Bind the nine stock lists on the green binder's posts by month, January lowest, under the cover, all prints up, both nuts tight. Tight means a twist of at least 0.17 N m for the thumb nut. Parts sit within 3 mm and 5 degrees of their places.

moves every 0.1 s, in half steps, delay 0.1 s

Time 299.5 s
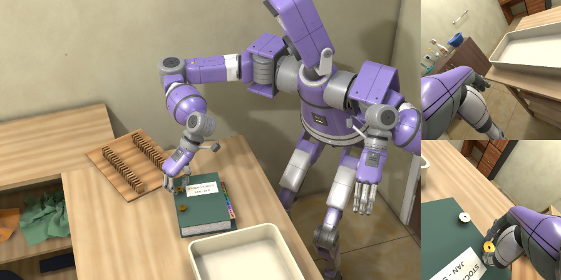C538 R462824603500600499411500455017t513530624i524562625m506560625r490543556e457772684 L592789555500600500532500595096t515512623i521394624m504394625r487393622e668776582

R498500500502514500500
hold
hold
R498500500500496500500t502508498i500497499m500496498
R498498500500492500500t500502500i500499500m500499500
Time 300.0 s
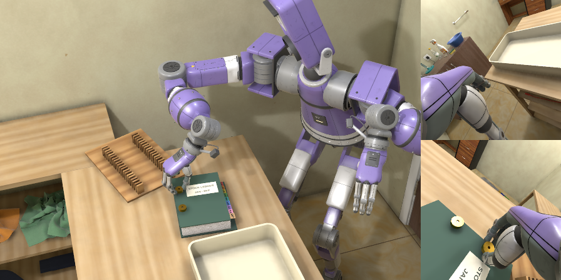C538 R462824603500600500406500465017t514529624i524562625m506560625r490543556e457772683 L592789555500600500532500595096t515512623i521394624m504394625r487393622e668776582

R498498500500490500500t500499500i500501500m500501500
R500498498500486500500i500502500m500502500
R500498498500474500500t500499500i500503500m500503500
R500500500500458500500t500499500i500503500m500503500
R500502500500430500500t500495500i500506500m500508500r500499502e499496559
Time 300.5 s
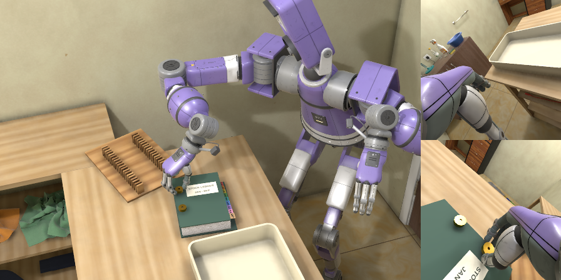C538 R462823603500600499413500450022t514526625i524564625m506562625r490543556e457772688 L592789555500600500532500595096t515512623i521394624m504394625r487393622e668776582

R500502500500404498500t500495499r500499505 Le500500500
R500500500500396500500t500497500r500499506
R502500500500402500500t501500500i500502500m500502500r500499505
R502500500500408500500r500499505e502494523
R500500500498414498500r500499504
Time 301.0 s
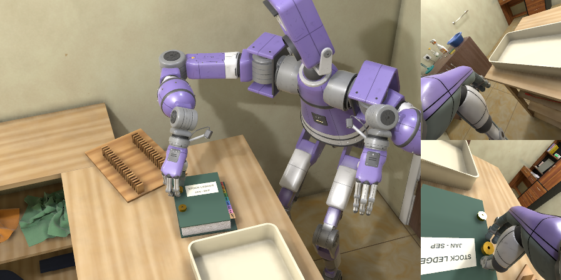C538 R463824603500600501480501402033t515522624i524570625m506570625r490541562e457771701 L592789555500600500532500595096t515512623i521394624m504394625r487393622e668776582

R500498500498414498500r500499503
R500498498498408500500
R502502500500406500500
R502502500500400500500
R502500502500394500500e504506417
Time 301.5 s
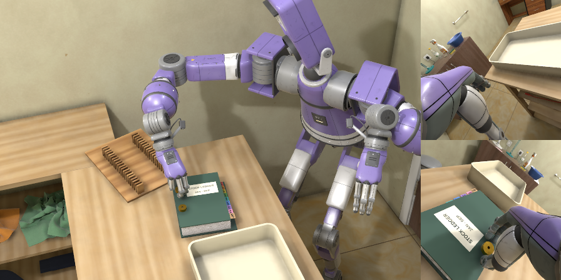C538 R463824603500600501557500418032t515523624i524570625m506570625r490540566e457774691 L592789555500600500532500595096t515512623i521394624m504394625r487393622e668776582

R502500502500400500500
R500502500500416500500t500501500
R500504502500438500500t500505500i500496500m500495500
R500502502500458502500
R500502502502478502500t500505500i500496500m500495500
